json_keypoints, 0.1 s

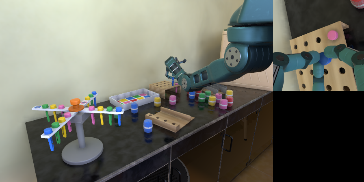R 663 -454 149, 32 -54 -78, -39 67 -63, 12, tips 0 -7 147, 16 9 152, -15 9 152. Base. Camera -79 630 475, 69 -65 -32, -69 -72 -4
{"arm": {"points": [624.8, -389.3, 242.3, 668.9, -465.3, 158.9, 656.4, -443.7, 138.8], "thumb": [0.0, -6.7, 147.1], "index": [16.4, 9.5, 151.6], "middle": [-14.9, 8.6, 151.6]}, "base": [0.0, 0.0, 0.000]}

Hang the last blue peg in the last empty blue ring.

{"arm": {"points": [624.8, -389.3, 247.1, 666.5, -461.2, 160.0, 658.7, -447.7, 147.4], "thumb": [0.0, -6.6, 147.1], "index": [1.4, 0.5, 143.6], "middle": [-0.3, -0.2, 143.7]}}
